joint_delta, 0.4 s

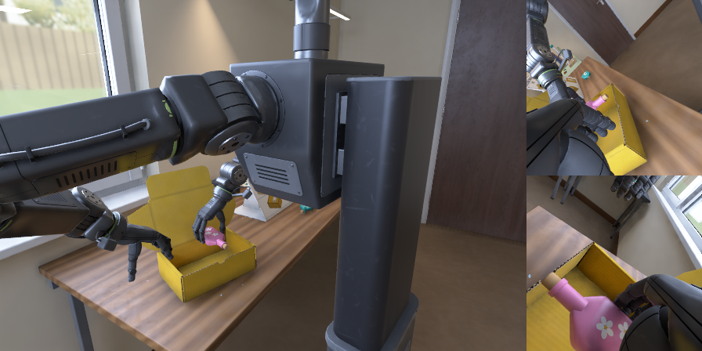R joints 73 35 -112 107 67 -28 -1, 397 -17 109, -1 0 -100, 16 99 0, 53, tips 12 8 105, 18 74 105, 3 74 105, -11 74 102, -23 69 92. L joints 50 83 -85 125 111 -40 -72, 307 228 169, 0 -10 -99, -1 99 -10, 80, tips 12 7 104, 18 -85 105, 3 -86 105, -11 -86 102, -23 -82 89. Torso joints 810. Base. Camera -269 504 552, 63 -72 -29, -75 -66 -1

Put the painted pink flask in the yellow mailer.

R489387523414497484540486t501531493i499483499m500491499r500496500l500500500 L501501500503498500503501t500500500i500500500m500499500r500499500l500498499 B500500500
